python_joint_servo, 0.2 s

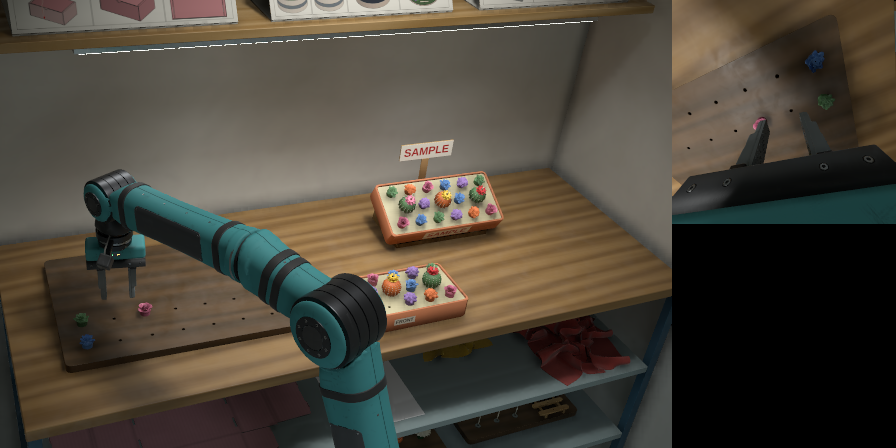R joints -37 16 82 0 82 37, 671 455 100, 0 -1 -100, -1 100 -1, 43. Base. Camera -756 440 1190, 81 -24 -54, -22 -97 10
arm.servo_j([-0.644, 0.282, 1.427, -0.008, 1.431, 0.638])
arm.gripper.move(0.043)
base.move(0.000, 0.000, 0.000)

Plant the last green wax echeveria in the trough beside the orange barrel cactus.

arm.servo_j([-0.699, 0.352, 1.348, -0.004, 1.438, 0.692])
